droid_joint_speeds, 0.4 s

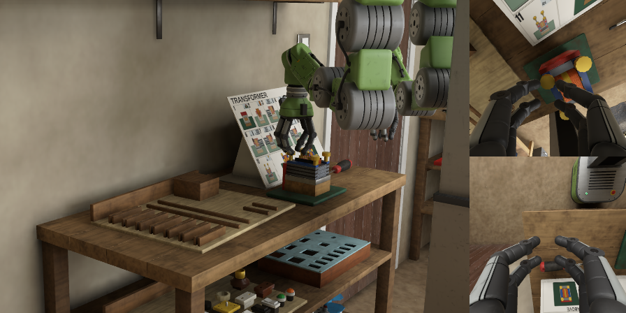R joints 51 -22 83 53 62 -150 -78, 332 -504 135, 0 0 -100, 0 100 0, 22, tips 18 -19 147, 18 19 147, -18 19 147, -18 -19 146. L joints -42 -1 86 20 48 -132 150, 432 -118 140, -1 1 -100, -50 -87 0, 23, tips 19 19 146, 18 -19 146, -18 -19 147, -18 19 147. Torso joints 767. Base. Camera -513 1476 536, 57 -79 -22, -81 -59 2

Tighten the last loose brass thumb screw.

[0.00, 0.00, 0.00, 0.00, 0.00, 0.00, 0.00, 0.82, 0.000, 0.000, 0.000, 0.000, 0.000, 0.000, 0.000, 0.000, 0.000, 0.000, 0.000, 0.000, 0.00, 0.00, 0.00, 0.00, 0.00, 0.00, 0.00, 0.88, 0.000, -0.011, 0.000, 0.000, 0.007, -0.001, 0.000, 0.012, 0.000, 0.000, -0.012, 0.000, 0.000, 0.000, 0.000, 0.000]
